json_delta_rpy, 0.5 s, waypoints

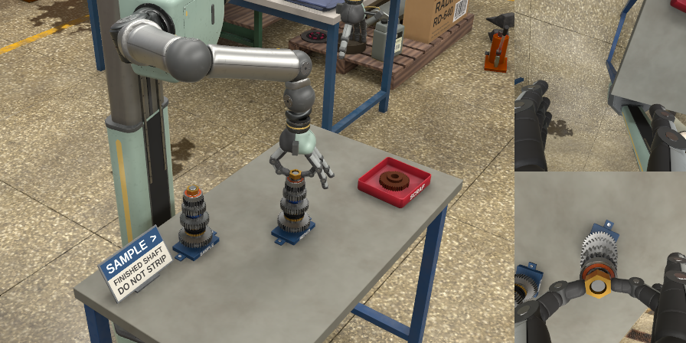R 529 -224 1003, 0 0 -100, 96 27 0, 26, tips 0 -25 129, 23 89 140, 0 18 131, -23 78 145. L 453 402 1106, -1 0 -100, 0 -100 0, 126, tips 0 76 145, 23 -74 147, 0 -74 147, -23 -74 147. Base. Camera 1087 -1655 2048, -35 75 -56, 91 43 0

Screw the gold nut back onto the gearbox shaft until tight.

{"right": {"position": {"x": 0.0, "y": 0.0, "z": -0.1}, "rotation": {"roll": -0.1, "pitch": 0.2, "yaw": 33.3}, "grip": 0.35, "thumb": {"thumb_x": 0.0, "thumb_y": -7.3, "thumb_z": -0.2}, "index": {"index_x": 0.0, "index_y": 9.0, "index_z": -7.0}, "middle": {"middle_x": 0.0, "middle_y": 12.4, "middle_z": -0.3}, "ring": {"ring_x": 0.0, "ring_y": 16.0, "ring_z": -9.0}}, "left": {"position": {"x": -0.1, "y": 0.4, "z": -0.2}, "rotation": {"roll": 0.1, "pitch": -0.1, "yaw": 0.0}}, "base": {"forward": -0.6, "left": -0.5, "turn_left": 0.0}}
